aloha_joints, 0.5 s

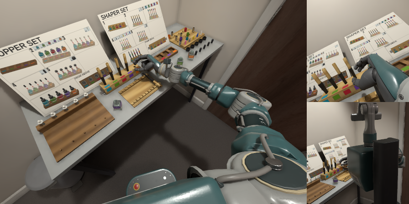R joints 47 46 -62 85 -12 12 138, 653 -62 94, 16 94 -30, 95 -7 29, 25, tips 15 27 124, 24 67 126, 7 67 125, -10 40 66, -21 40 59. Torso joints 644. Base. Camera 122 -22 532, 53 -14 -83, -25 -97 0
[0.822, 0.804, -1.079, 1.480, -0.202, 0.214, 2.409, 0.26, 0.015, 0.027, 0.124, 0.024, 0.067, 0.126, 0.007, 0.067, 0.125, -0.010, 0.040, 0.066, -0.021, 0.040, 0.059, 0.644, 0.000, 0.000, 0.000]

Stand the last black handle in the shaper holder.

[0.990, 0.797, -1.185, 1.298, -0.394, 0.599, 2.389, 0.26, 0.015, 0.027, 0.124, 0.024, 0.067, 0.126, 0.007, 0.067, 0.125, -0.010, 0.040, 0.066, -0.021, 0.039, 0.059, 0.643, 0.000, 0.000, 0.000]
